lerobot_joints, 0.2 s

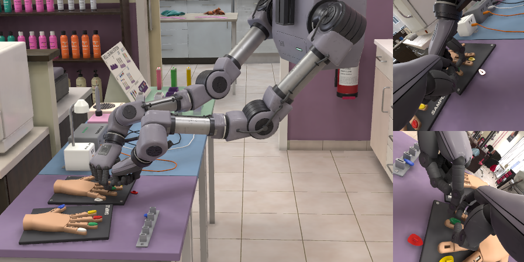R joints 44 -14 41 18 -56 -46, 665 -33 30, 3 4 -100, 68 74 5, 2, tips 15 33 109, 22 56 110, 5 45 63, -12 43 56, -28 40 51. L joints 33 -13 64 23 -72 -47, 611 41 48, -3 -13 -99, -63 77 -8, 0, tips 27 -83 88, 26 -110 121, 5 -41 64, -11 -37 59, -27 -37 55. Torso joints 498. Base. Camera 890 1659 739, -27 -91 -30, -96 29 -2
{"right_j1.pos": 43.9, "right_j2.pos": -14.5, "right_j3.pos": 40.9, "right_j4.pos": 17.6, "right_j5.pos": -55.6, "right_j6.pos": -46.2, "right_grip.pos": 2, "right_thumb_x.pos": 15.4, "right_thumb_y.pos": 33.0, "right_thumb_z.pos": 108.7, "right_index_x.pos": 21.6, "right_index_y.pos": 55.5, "right_index_z.pos": 110.3, "right_middle_x.pos": 5.0, "right_middle_y.pos": 44.8, "right_middle_z.pos": 63.0, "right_ring_x.pos": -11.7, "right_ring_y.pos": 42.5, "right_ring_z.pos": 56.1, "right_little_x.pos": -27.7, "right_little_y.pos": 40.0, "right_little_z.pos": 50.8, "left_j1.pos": 32.6, "left_j2.pos": -13.4, "left_j3.pos": 64.4, "left_j4.pos": 22.8, "left_j5.pos": -72.0, "left_j6.pos": -46.7, "left_grip.pos": 0, "left_thumb_x.pos": 26.8, "left_thumb_y.pos": -83.2, "left_thumb_z.pos": 87.7, "left_index_x.pos": 26.5, "left_index_y.pos": -110.1, "left_index_z.pos": 121.1, "left_middle_x.pos": 5.0, "left_middle_y.pos": -40.6, "left_middle_z.pos": 63.5, "left_ring_x.pos": -11.2, "left_ring_y.pos": -37.5, "left_ring_z.pos": 58.9, "left_little_x.pos": -26.9, "left_little_y.pos": -36.6, "left_little_z.pos": 54.8, "t1.pos": 498.2, "forward.pos": 0.0, "left.pos": 0.0, "turn_left.pos": 0.0}

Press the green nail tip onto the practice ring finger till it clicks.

{"right_j1.pos": 43.9, "right_j2.pos": -14.5, "right_j3.pos": 40.4, "right_j4.pos": 17.7, "right_j5.pos": -55.0, "right_j6.pos": -46.4, "right_grip.pos": 0, "right_thumb_x.pos": 16.4, "right_thumb_y.pos": 43.1, "right_thumb_z.pos": 103.7, "right_index_x.pos": 20.6, "right_index_y.pos": 46.5, "right_index_z.pos": 104.3, "right_middle_x.pos": 5.0, "right_middle_y.pos": 44.8, "right_middle_z.pos": 63.6, "right_ring_x.pos": -11.6, "right_ring_y.pos": 42.6, "right_ring_z.pos": 56.0, "right_little_x.pos": -27.3, "right_little_y.pos": 39.2, "right_little_z.pos": 51.4, "left_j1.pos": 34.3, "left_j2.pos": -14.1, "left_j3.pos": 60.5, "left_j4.pos": 22.3, "left_j5.pos": -69.6, "left_j6.pos": -46.9, "left_grip.pos": 0, "left_thumb_x.pos": 26.9, "left_thumb_y.pos": -83.1, "left_thumb_z.pos": 87.6, "left_index_x.pos": 26.6, "left_index_y.pos": -110.7, "left_index_z.pos": 121.3, "left_middle_x.pos": 5.0, "left_middle_y.pos": -40.0, "left_middle_z.pos": 64.0, "left_ring_x.pos": -11.1, "left_ring_y.pos": -37.5, "left_ring_z.pos": 58.8, "left_little_x.pos": -26.7, "left_little_y.pos": -36.6, "left_little_z.pos": 54.8, "t1.pos": 498.2, "forward.pos": 0.0, "left.pos": 0.1, "turn_left.pos": 0.0}
